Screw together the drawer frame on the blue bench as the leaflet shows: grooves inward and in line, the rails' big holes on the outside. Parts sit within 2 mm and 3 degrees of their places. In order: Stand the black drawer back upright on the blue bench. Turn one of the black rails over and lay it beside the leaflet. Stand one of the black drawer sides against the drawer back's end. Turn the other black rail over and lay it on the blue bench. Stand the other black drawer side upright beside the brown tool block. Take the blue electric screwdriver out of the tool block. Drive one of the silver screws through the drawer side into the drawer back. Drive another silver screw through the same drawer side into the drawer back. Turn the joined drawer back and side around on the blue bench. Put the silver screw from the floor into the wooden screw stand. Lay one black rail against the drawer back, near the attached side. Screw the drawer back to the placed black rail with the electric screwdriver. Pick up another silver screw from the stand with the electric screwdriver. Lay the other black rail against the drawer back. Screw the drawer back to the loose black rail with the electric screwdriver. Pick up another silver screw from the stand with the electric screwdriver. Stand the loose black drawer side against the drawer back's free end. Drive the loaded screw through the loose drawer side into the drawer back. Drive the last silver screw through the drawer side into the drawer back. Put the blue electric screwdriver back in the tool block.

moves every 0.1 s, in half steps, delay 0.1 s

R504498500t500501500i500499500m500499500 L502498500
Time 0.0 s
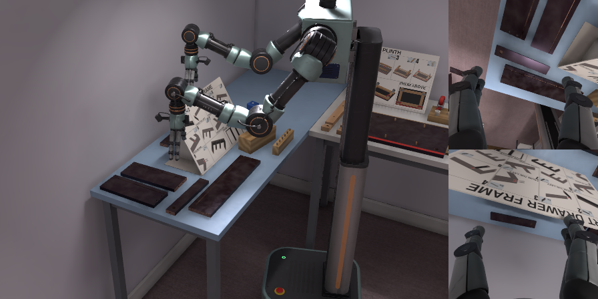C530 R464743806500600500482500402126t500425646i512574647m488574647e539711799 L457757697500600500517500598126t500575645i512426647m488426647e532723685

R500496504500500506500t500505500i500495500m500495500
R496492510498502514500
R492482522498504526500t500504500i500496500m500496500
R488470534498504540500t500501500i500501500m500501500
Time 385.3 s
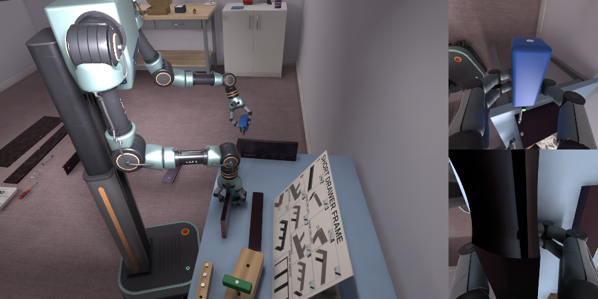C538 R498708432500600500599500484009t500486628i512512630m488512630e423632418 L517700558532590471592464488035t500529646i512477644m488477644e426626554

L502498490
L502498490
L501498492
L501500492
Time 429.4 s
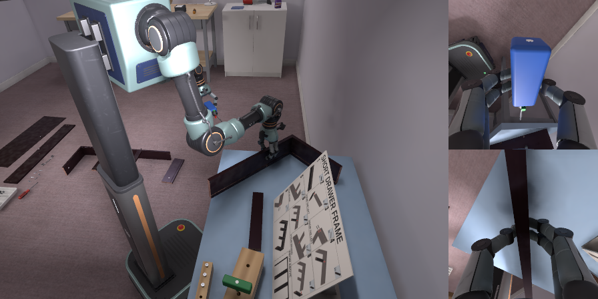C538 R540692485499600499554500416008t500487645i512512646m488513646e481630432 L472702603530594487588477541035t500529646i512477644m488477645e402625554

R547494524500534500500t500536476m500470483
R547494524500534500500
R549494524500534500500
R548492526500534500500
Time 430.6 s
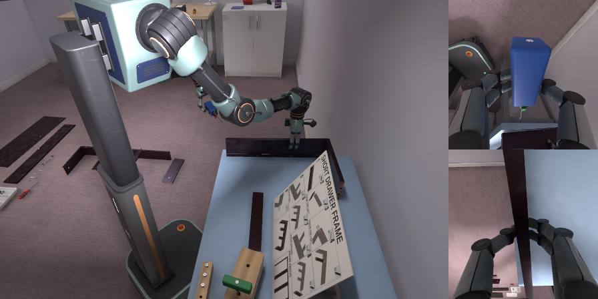C538 R570693500499600499487499401008t500487645i512512646m488513646e506618455 L473702603530594487588477541035t500529646i512477644m488477645e401625554

R500494500500506500500
hold
hold
hold
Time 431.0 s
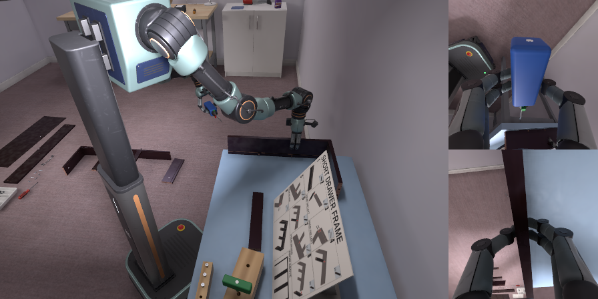C538 R571693501500600499482499402008t500487645i512512646m488513646e507617456 L472702602530594487588477541035t500529646i512477644m488477645e401625554

hold
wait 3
R494494498m500469482
hold
hold
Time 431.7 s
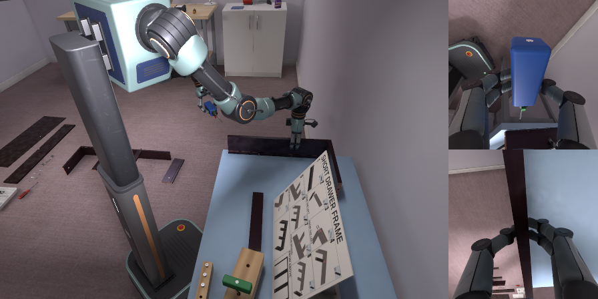C538 R571693501500600499482499402008t500487645i512512646m488513646e507617456 L472702603530594487588477541035t500529646i512477644m488477645e401625554

hold
R496496499t500528484i500476488m500476488
Rt500510496i500491497m500491497
Rt500499500i500501500m500501500
Rt500498500i500502500m500502500
Rt500497500i500503500m500503500
Rt500497500i500504500m500504500
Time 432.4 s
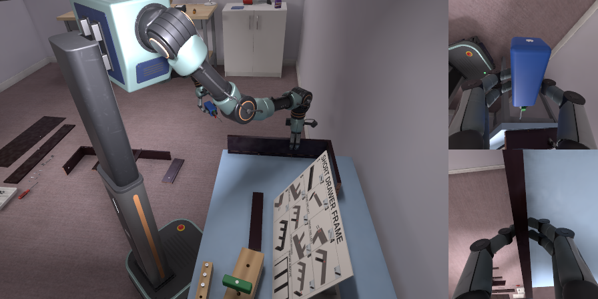C538 R571693501500600499482499402013t500484645i512514647m488515647e507618456 L472702603530594487588477541035t500529646i512477644m488477645e401625554

Rt500488500i500513500m500512500
Rt500489500
Rm500508500
hold
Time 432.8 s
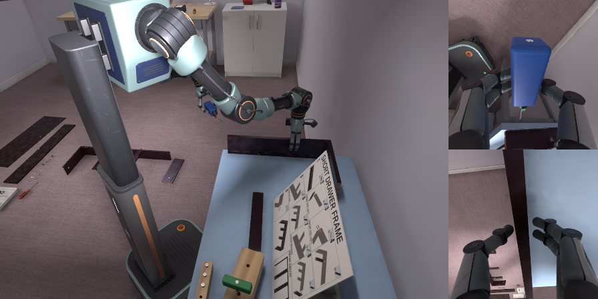C538 R571693501500600499482499402034t500474645i512525647m488525647e507618456 L472702603530594487588477541035t500529646i512477644m488477645e402625554

R499496497
R499484497
R498468499
R496448499
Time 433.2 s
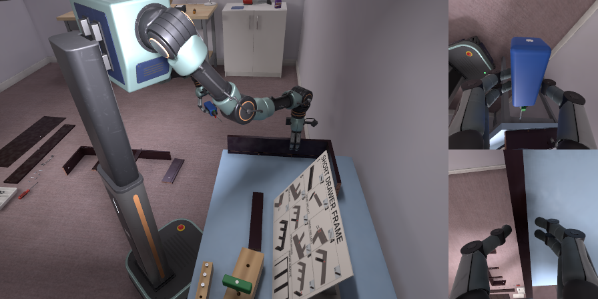C538 R571691501500600499482499402038t500472645i512527647m488527647e507618456 L472702603530594487588477541035t500529646i512477644m488477645e402625554

R497434497
R497440497
R499456497
R499476497
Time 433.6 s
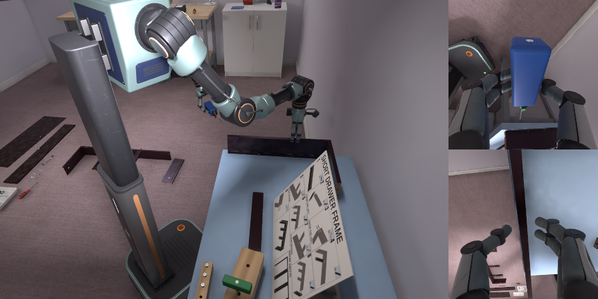C538 R570680501500600499482499402038t500472645i512527647m488527647e506619453 L472702603530594487588477541035t500529646i512477644m488477645e402625554

hold
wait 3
Rm500501500
Rt500493503i500506502m500507502
Rt500478505i500522504m500522504
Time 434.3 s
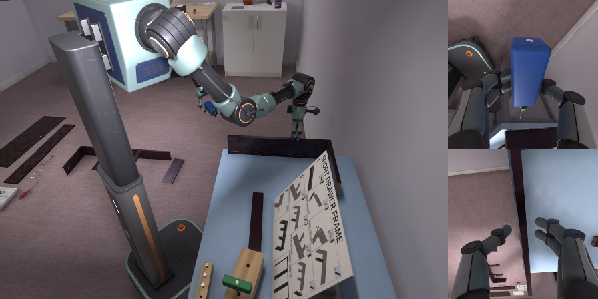C538 R571678501500600499482499402038t500472645i512527647m488527647e507618453 L472702603530594487588477541035t500529646i512477644m488477645e402625554

Rt500465503i500535502m500537502
Rt500462498i500536498m500538498
Rt500473496i500528496m500528496
Rt500485496
